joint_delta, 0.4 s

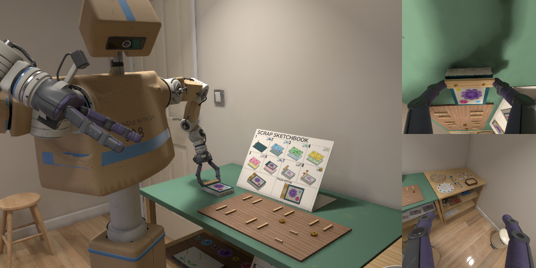R joints 74 124 -39 139 -44 22 -162, 317 -412 482, 80 28 -53, 40 -91 14, 126, tips 0 -74 146, 0 74 147. L joints 7 91 -122 74 50 24 -14, 42 626 37, 35 -20 -92, 49 87 -1, 85, tips 0 52 146, 0 -49 147. Torso joints 583. Base. Camera 638 -857 597, -39 90 -20, 92 39 -3

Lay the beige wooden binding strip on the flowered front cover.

L501504502505496501497508t500505500i500495500 B500500500
